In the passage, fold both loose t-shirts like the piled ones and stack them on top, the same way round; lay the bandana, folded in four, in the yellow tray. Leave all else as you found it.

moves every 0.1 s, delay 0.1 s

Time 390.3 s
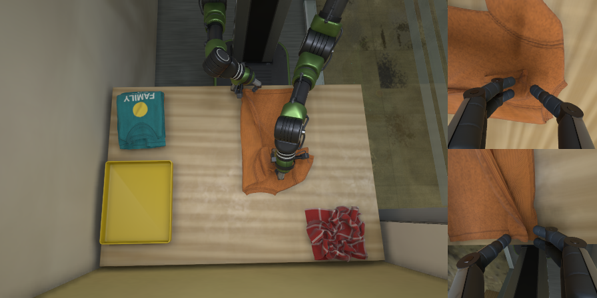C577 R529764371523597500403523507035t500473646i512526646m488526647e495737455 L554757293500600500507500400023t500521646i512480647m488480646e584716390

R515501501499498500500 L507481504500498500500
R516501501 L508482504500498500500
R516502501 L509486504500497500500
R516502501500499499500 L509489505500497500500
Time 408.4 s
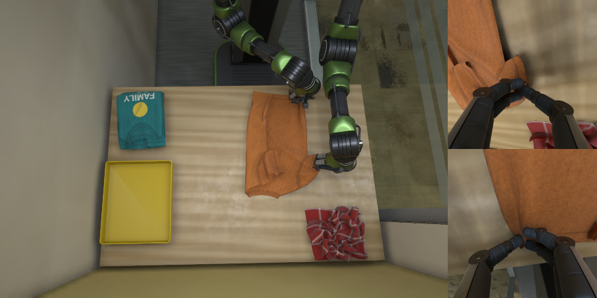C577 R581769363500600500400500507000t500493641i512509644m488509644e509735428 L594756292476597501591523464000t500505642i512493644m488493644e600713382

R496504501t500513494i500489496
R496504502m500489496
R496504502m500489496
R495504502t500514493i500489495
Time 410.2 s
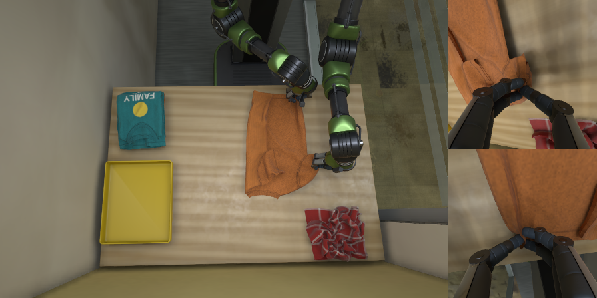C577 R578767364500600500400500507000t500494641i512507644m488508644e508735429 L591752292473596502591526467000t500505642i512493644m488493644e599712381

R496492501 L487487502501497502500
R495493501i500489495 L486488502501497502500
R495494501 L485489502501497502500
R494496501 L484490501501497502500
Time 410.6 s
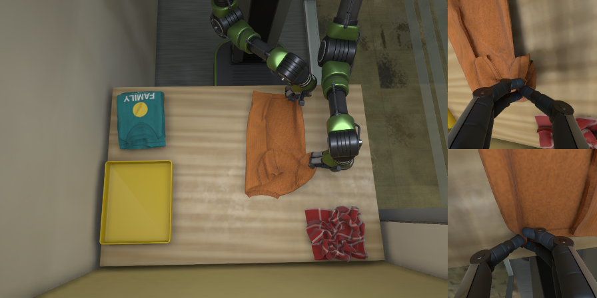C577 R576764364500600500400500507000t500495641i512508644m488508644e508735429 L586748293471596502591528470000t500505642i512493644m488493644e598711380

R494498502 L484491501501497502500
R493500502 L484493502501498502500
R492501502 L484494502501498502500
R491502502 L484494502501498502500
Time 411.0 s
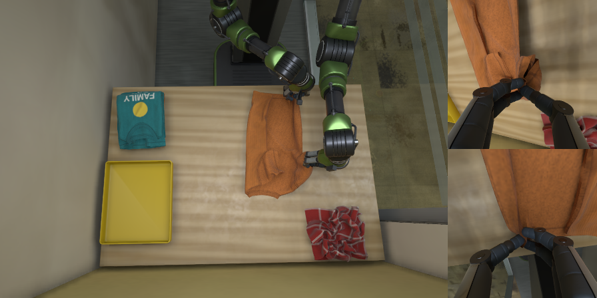C577 R574763364500600500400500507000t500495641i512508644m488508644e507736430 L580745293469595503591531474000t500505642i512493644m488493644e595709378

R491502502 L486495501
R493502502 L488496501500499502500
R495502501 L492498501
R497502501 L495499501500499501500
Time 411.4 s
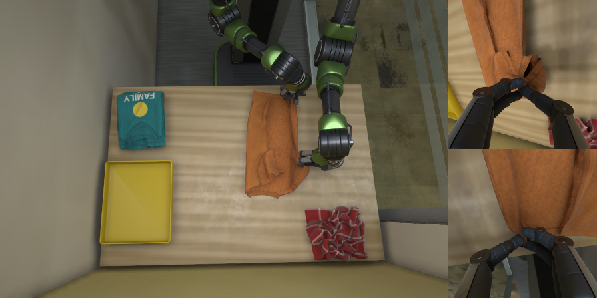C577 R571764364500600500400500507000t500495641i512508644m488508644e505736431 L576743293466594503591533475000t500505642i512493644m488493644e593708378

hold
hold
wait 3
R500500501499500501500t500512494i500490496m500489496 L501501501500500501500
Rt500510496i500491497m500491497
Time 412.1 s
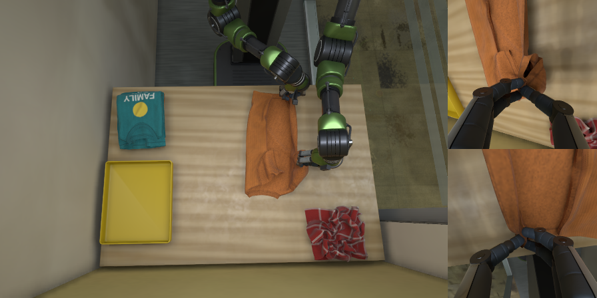C577 R571764364500600500400500507000t500495641i512508644m488508644e505736431 L575743293466594503591534476000t500505642i512493644m488493644e593707378

R501499501500500501500t500509496i500492497m500492497 L501501501500500502500
R501499501500500502500t500505498i500495498m500495498 L501500501500500502500
Rt500495502i500503501m500503501 L501500501500500503500
R501500501500500503500t500489504i500508502m500508502 L501500501
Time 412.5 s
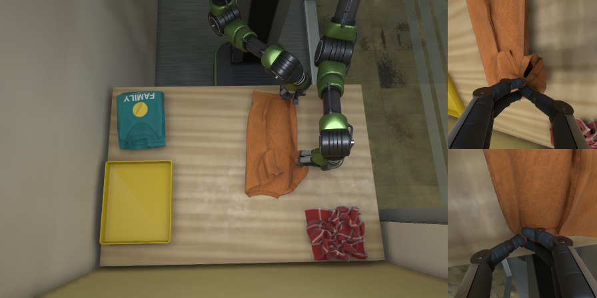C577 R571763364499600500400499507000t500495642i512508644m488508645e505736431 L575743293464593503590535476000t500505642i512493644m488493644e594708378

Rt500488504i500509502m500509502 L501501501500500502500
R501500500500500503500t500488502i500510501m500510501 L500501501500500502500
R501501500500500503500t500495501i500505501m500505501
R502502501500500504500t500493500i500507500m500507500 L500500501500500502500
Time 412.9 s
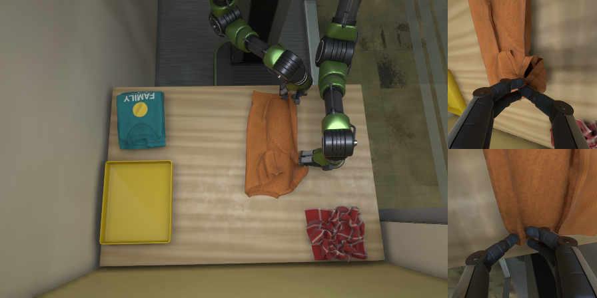C577 R571763364495600500400495507016t500483646i512516646m488516647e506736430 L575743293462592503589538476000t500505642i512493644m488493644e595708378

R501504501500500504500t500496500i500504500m500504500
R501504501500500505500t500494500i500506500m500506500
R500504501500500505500t500497500m500503500
R499503501501500505500t500497500i500504500m500504500
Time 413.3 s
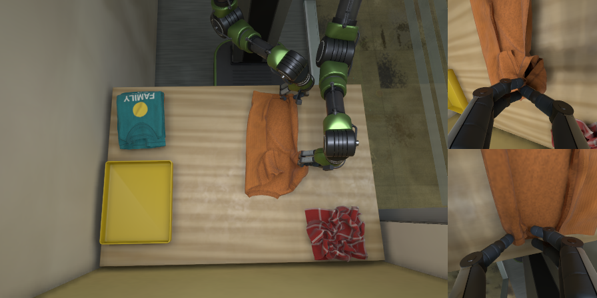C577 R572764364489599500401489507031t500475646i512523647m488523647e508735428 L575743293460592503589540476000t500505642i512493644m488493644e595708378

R496503501501500505500m500502500 L499500501
R489501501500500506500 L498500501500500499500
R481501502500500506500 L496500501500500498500
R477500503500500505500 L495499501500500497500
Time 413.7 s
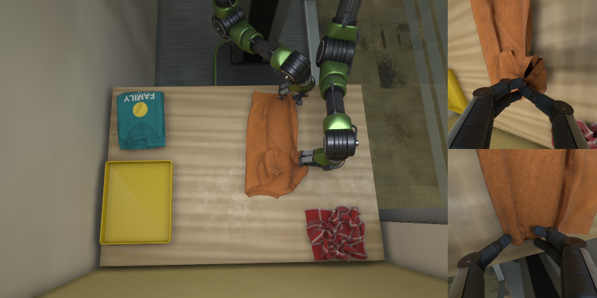C577 R570765364484599501402483507035t500473646i512526647m488526647e509735428 L575743293460592503589539476000t500505642i512493644m488493644e595708378

R475501503500500504500 L494499502499500496500
R475500503 L494499502499500495500
R476500503500500502500 L493500502499500494500
R479500503 L492500501500500494500
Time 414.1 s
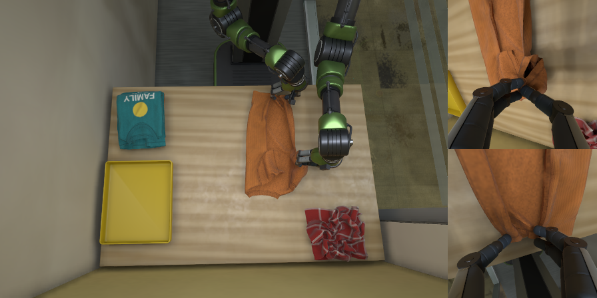C577 R561765365479598501403479507035t500473646i512526647m488526647e506736430 L573742293464593502591535476000t500505642i512493644m488493644e593708378

R482499502 L491500501500501494500
R486494502500500499500 L492500501500500495500
R490487501500500498500t500499500m500501500 L491500502499500496500
R492480501500500496500 L491500502499500497500
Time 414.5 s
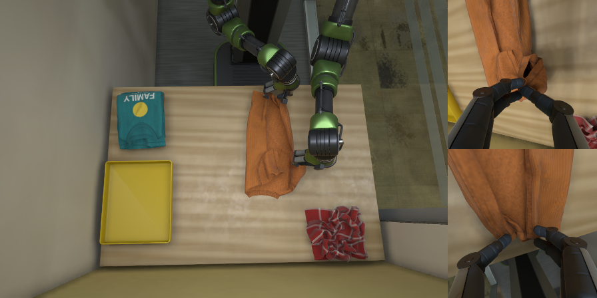C577 R554764366478598501403478507035t500473646i512526647m488526647e503736433 L571742293471596503593528476000t500505642i512493644m488493644e590706377

R493477501500500494500i500501500 L491501501499500497500
R492480502500500494500t500499500m500501500 L491501501500500497500
R491485502499500494500t500499500i500502500m500501500 L490501501500500497500
R487489503499500495500t500499500i500501500m500501500 L489501501500500497500
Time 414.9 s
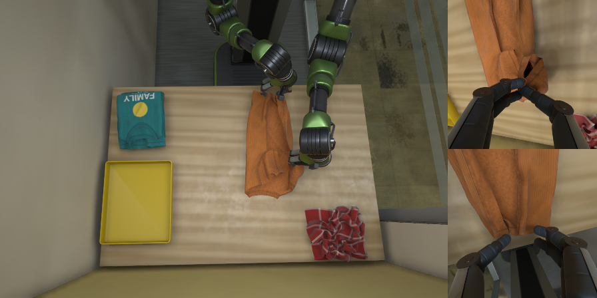C577 R552756366484599501401484507037t500472646i512527647m488527647e503736433 L568743293475597502594525476000t500505642i512493644m488493644e587706377

R484491504500500495500t500498500i500501500m500502500 L489502501500500497500
R481492505500500495500i500501500 L488503501499500497500
R479493505500500496500 L488504502499500497500
R477495505500500496500i500501500 L488505502500500497500
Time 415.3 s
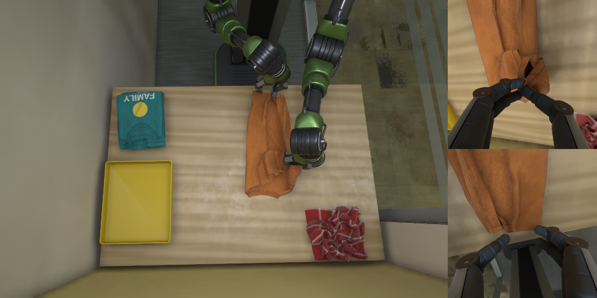C577 R547752367491600500401491507040t500471646i512528647m488528647e500737435 L564743293479598502595521476000t500505642i512493644m488493644e584704377

R477496506500500496500t500499500i500502500m500501500 L488505501500500497500
R477497506500500496500 L487505501
R477498506499500496500t500498500i500502500m500502500 L488505501499500497500
R477499506499501496500 L488506502499500497500
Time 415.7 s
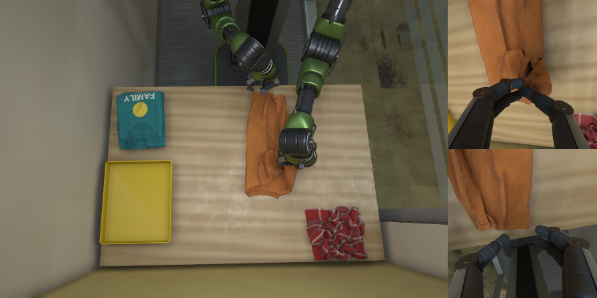C577 R538750368497600500400497507042t500470646i512530647m488529647e497737440 L559745294482598502595518476000t500505642i512493644m488493644e581703377

R478500506499501496500t500498500m500502500 L487508502499500497500
R478500506499501496500i500501500 L486510501500501497500
R478501506498501496500t500498500i500502500m500502500 L486511501500501497500
R478501506498502496500 L486513501499501497500
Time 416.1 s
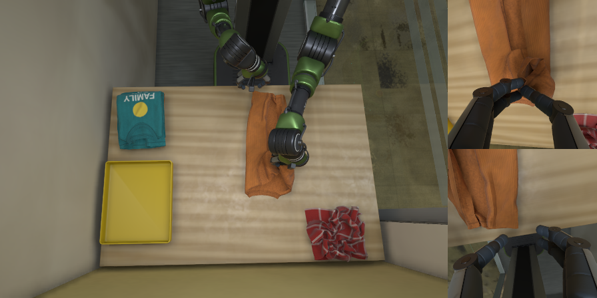C577 R530750370502600499400502508046t500468646i512531647m488531647e495737445 L555747294486599501596514475000t500505642i512493644m488493644e578702377

R479501507497502496500i500502500 L486514501499502497500
R479501507497502496500m500501500 L487516502499502496500
R480501507497501497500t500499500m500501500 L487516501499502496500
R481501506497501497500i500501500 L488517501499502496500
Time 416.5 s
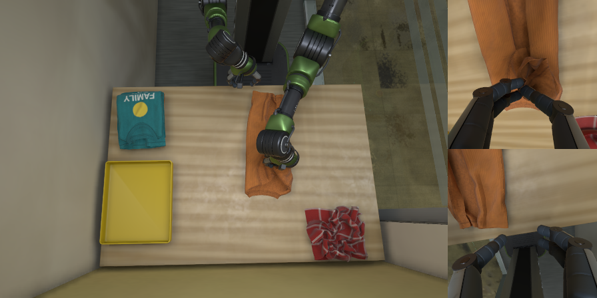C577 R523750372508600496401508510049t500466646i512533647m488532647e495737452 L550752294490600501596510473000t500505642i512493644m488493644e574699376

R482501506496500497500t500499500i500501500m500501500 L488517501499502496500
R484501505496500498500m500501500 L489517501500502495500
R487500505496500499500 L491515501500502495500
R490500504 L494512501500502496500
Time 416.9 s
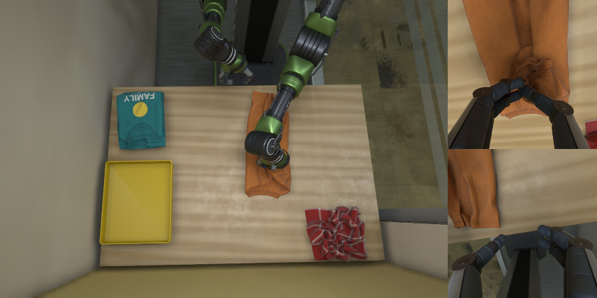C577 R515750374512599490401513510050t500466646i512533647m488533647e497736458 L545759294497600500596503471000t500505642i512493644m488493644e569693375

R493501504498500499500 L496509501
L498506501499501499500
hold
hold
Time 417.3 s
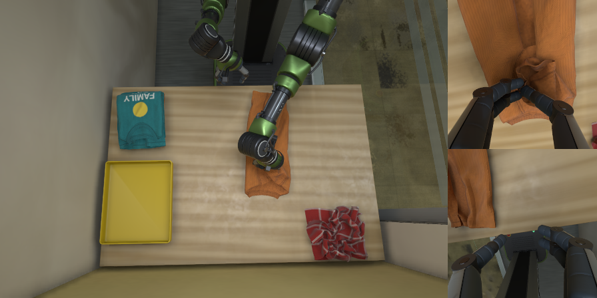C577 R513750375513598488402514510050t500466646i512533647m488533647e498736460 L543762294500600500595500469000t500505642i512493644m488493644e567691374

hold
L501497500
L500494499498500501500
L500490497497501503500
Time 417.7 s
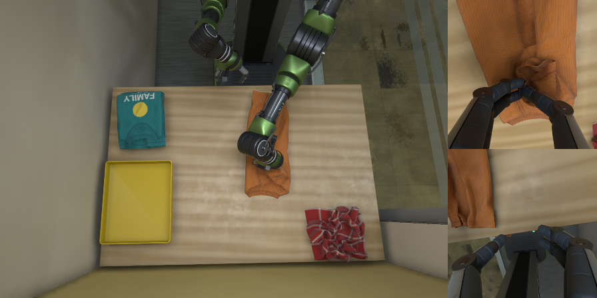C577 R513750375513598488402514510050t500466646i512533647m488533647e498736460 L543762294500600500595500469000t500505642i512493644m488493644e567692374

L499488497496501504500
L498487496495501504500
L497488495494501505500
L496491494493501505500
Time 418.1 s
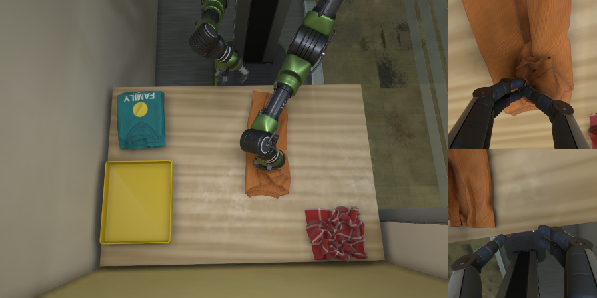C577 R513750375513598488401514510050t500466646i512533647m488533647e498736460 L543758292496600495595502468000t500505642i512493644m488493644e569696377

L495494493493500506500
L494498492493500506500
L492501491492500507500
L490505491492500507500
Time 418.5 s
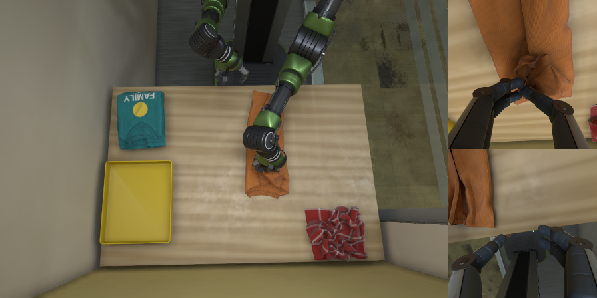C577 R513750375513598488401514510050t500466646i512533647m488533647e497736460 L541755289489599487594506467000t500505642i512493644m488493644e571700379

L489508492492500507500
L490508493493500506500
L491509495494500505500
L494511497
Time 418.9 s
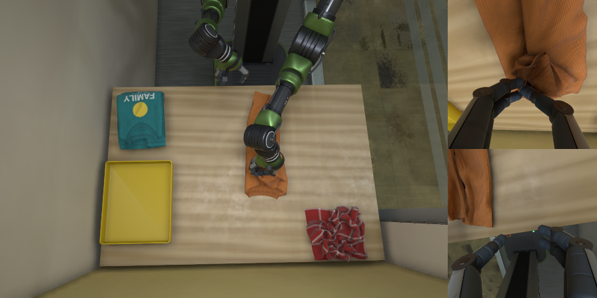C577 R513750375513598488401514510050t500466646i512533647m488533647e497736460 L537757285481595477593511466000t500505642i512493644m488493644e572703381

L495512498498500502500
L497510499
L498508500499500501500
hold
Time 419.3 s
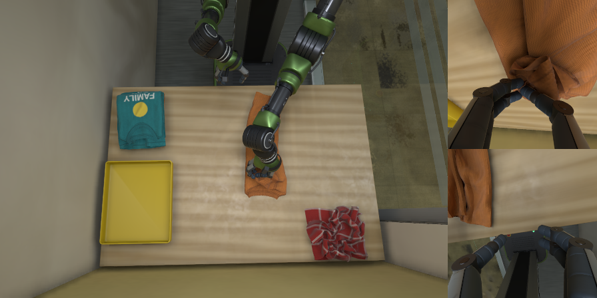C577 R513750375513598488401514510050t500466646i512533647m488533647e497736460 L535761284478594475593512466000t500505642i512493644m488493644e571702381

hold
hold
hold
L501498501
L502495501501500500500
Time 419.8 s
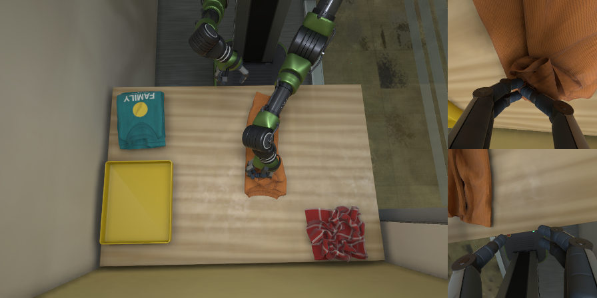C577 R513750375513598488401514510050t500466646i512533647m488533647e497736460 L534762285478594474593512466000t500505642i512493644m488493644e571703381

L503490502502500500500
L504487503503500501500
L506484503504500501500
L507483504504500501500
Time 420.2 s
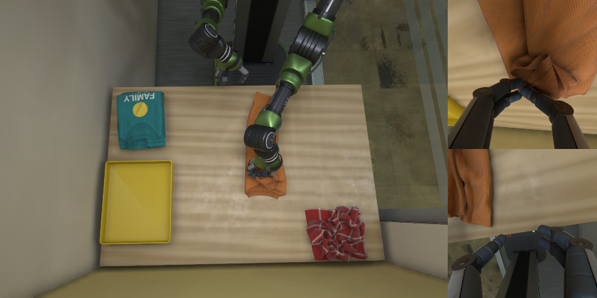C577 R513750375513598488401514510050t500466646i512533647m488533647e497736460 L535758285478595477593514466000t500505642i512493644m488493644e572702381

L508482504504500501500
L509483505504500501500
L511484505505500501500
L512485505505499501500
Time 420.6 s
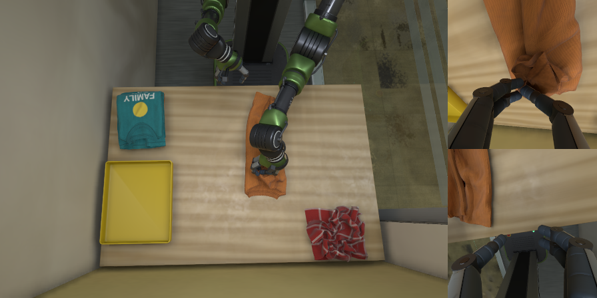C577 R513750375513598488401514510050t500466646i512533647m488533647e497736460 L538752286476595481593517467000t500505642i512493644m488493644e573703380

L513485505504499501500
L514485506504499501500
L516486507504500501500
L517487507504500501500
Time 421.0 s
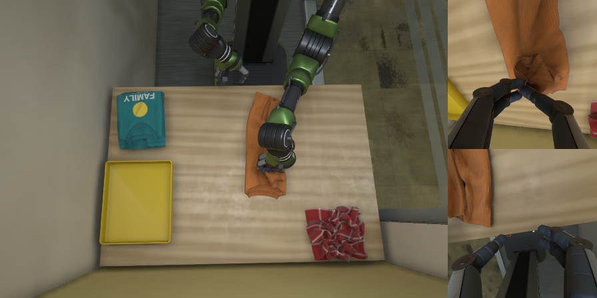C577 R513750375513598488401514510050t500466646i512533647m488533647e498736460 L543746288475596486593520469000t500505642i512493644m488493644e575703379

L518489506504500501500
L518490506504499501500
L519493506504499501500
L518495506505499501500
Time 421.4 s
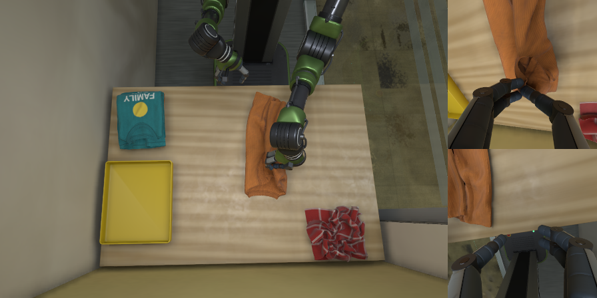C577 R513750375513598488401514510050t500466646i512533647m488533647e498736460 L549742291474596491593522470000t500505642i512493644m488493644e579704379

L519497505505499501500
L520498505505499501500
L520499505505499502500
L521499505505499502500
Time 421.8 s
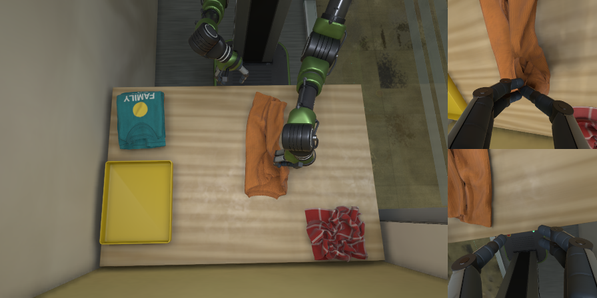C577 R513750375513598488401514510050t500466646i512533647m488533647e497736460 L557741293472596497593526473000t500505642i512493644m488493644e583705378

L521499505505499502500
L521500504504499502500
L521500504503500502500
L520501503501500502500
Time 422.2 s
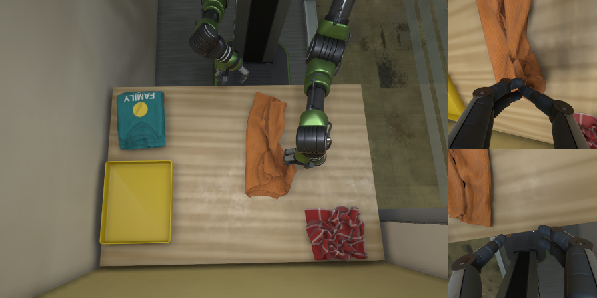C577 R513750375513598488401514510050t500466646i512533647m488533647e498736460 L563741294470595502592530476000t500505642i512493644m488493644e586705377

L520503502500500502500
L520505502500500503500
L520507502500500503500
L519509502501500503500
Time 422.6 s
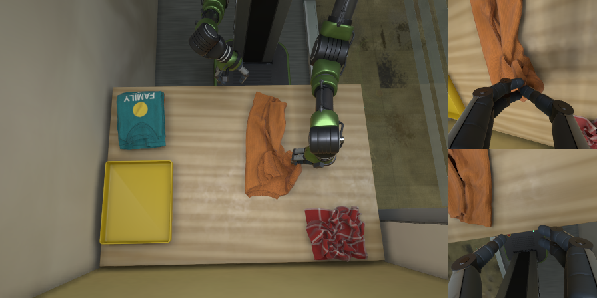C577 R513750375513598488401514510050t500466646i512533647m488533647e498736460 L571742295467594502591533476000t500505642i512493644m488493644e590707378

L517510501500500503500
L515509501500500503500
L512508501
L509506501
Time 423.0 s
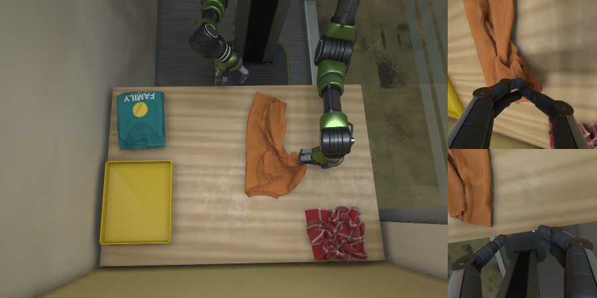C577 R513750375513598488401514510050t500466646i512533647m488533647e498736460 L576745295464593503590536476000t500505642i512493644m488493644e594710379

L505504501500500501500
hold
hold
hold
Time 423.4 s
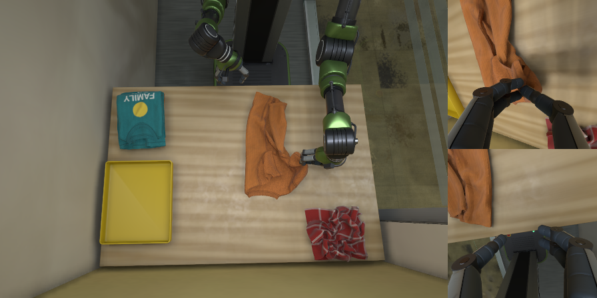C577 R513750375513598488401514510050t500466646i512533647m488533647e497736460 L578746295462593503590537476000t500505642i512493644m488493644e596710380

hold
R505500500500501501500
R511500499501501501500t500501500m500499500
R519500498t500505499i500497499m500496499
R526500496502500502500t500504500i500497500m500496500
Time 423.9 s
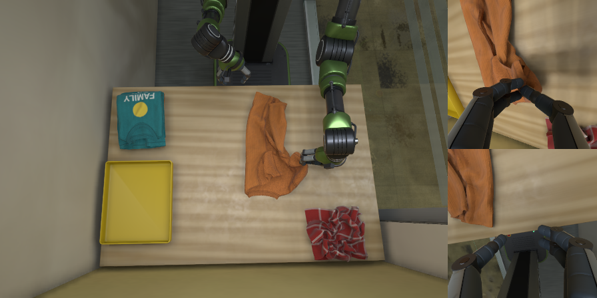C577 R515750374512599489401513511050t500466646i512533647m488533647e497736460 L578746295463593503590537476000t500505642i512493644m488493644e596710380

R532500494502501503500t500505499i500496500m500496499
R536499493502501503500t500510498i500492499m500492499
R538499492502501502500t500501500i500499500m500499500
R538500491503501502500t500505499i500496499m500495499
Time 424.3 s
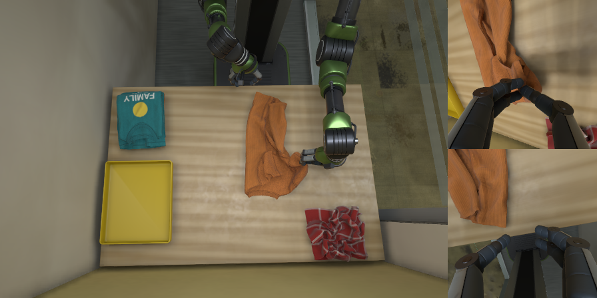C577 R527750372508599491401509512035t500474644i512527646m488527646e494737455 L578746295463593503590537476000t500505642i512493644m488493644e596710380

R538500489503502502500t500498501i500499501m500500501
R538501489503502502500t500503500i500497500m500498500
R538501488502502502500t500500501i500499501m500499501
R537502486502503502500t500503500i500498500m500497500
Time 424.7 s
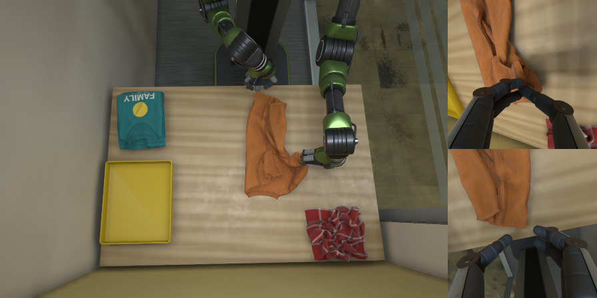C577 R540750368505600495401505514033t500475645i512526646m488525646e495737446 L578746295463593503590537476000t500505642i512493644m488493644e596710380

R537503484503504502500t500510497i500493498m500492498
R537505482503504502500t500501500i500499500m500499500
R536506482503504502500t500504499i500496499m500497499
R533508483502503502500t500497502i500499501m500500501
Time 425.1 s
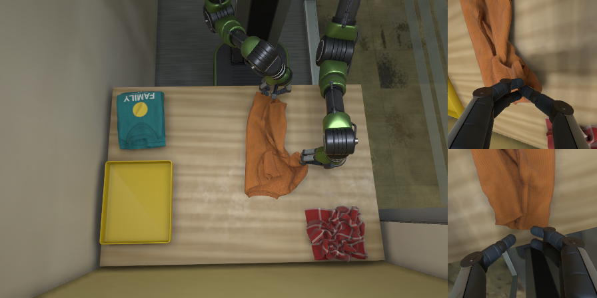C577 R554751362501600499402501519024t500480644i512522646m488521646e500737435 L578746295463593503590537476000t500505642i512493644m488493644e596710380

R529510486t500500501i500499500
R523512490t500505499i500497500m500496500
R516513493t500501500i500500501m500499500
R511513496t500504499i500496500m500497499
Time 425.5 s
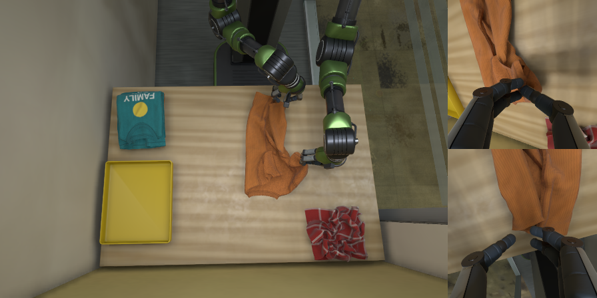C577 R564755357499600501402499521020t500482644i512520646m488519646e506735427 L578746295463593503590537476000t500505642i512493644m488493644e596710380

R506509498t500497502i500500501m500501501
Rt500497501
hold
Ri500501500
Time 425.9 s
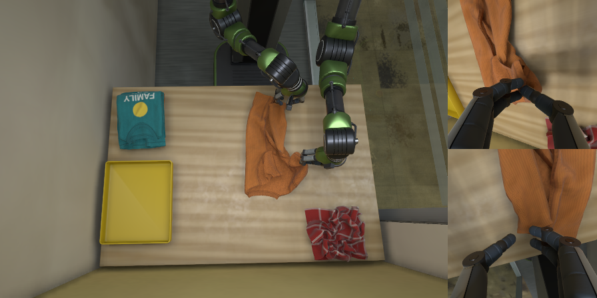C577 R566757356500600500402500521022t500480645i512519647m488520647e506735427 L578746295463593503590537476000t500505642i512493644m488493644e596710380

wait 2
R497501500
R495501500500498500500t500501500i500499500m500498500
R493501500m500499500
R493501500500497500500
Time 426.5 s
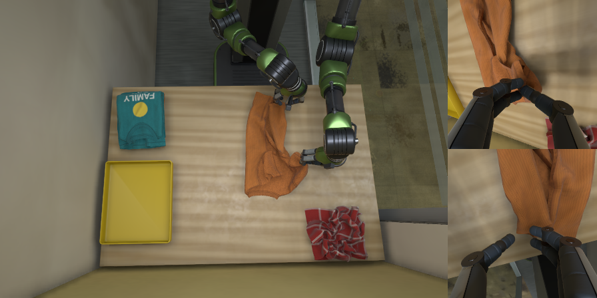C577 R565757356500600500402500520023t500479645i512520647m488519647e506735427 L578746295463593503590537476000t500505642i512493644m488493644e596710380

R493501500500497500500
R494502500499497500500i500499500m500499500
R494502499499497500500
R493503499500497500500
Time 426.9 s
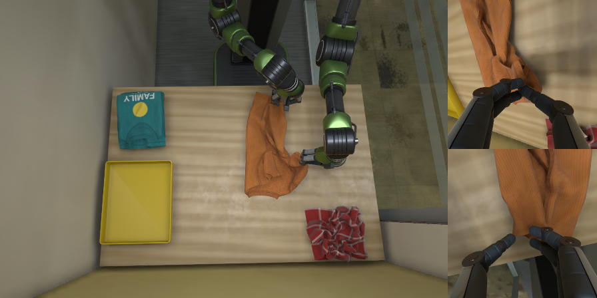C577 R563757355500600500401500517021t500480645i512519647m488519647e505735427 L578746295463593503590537476000t500505642i512493644m488493644e596710380

R493503499500497500500
R493503500500497500500
R494503500500497500500t500501500
R494503500500497500500
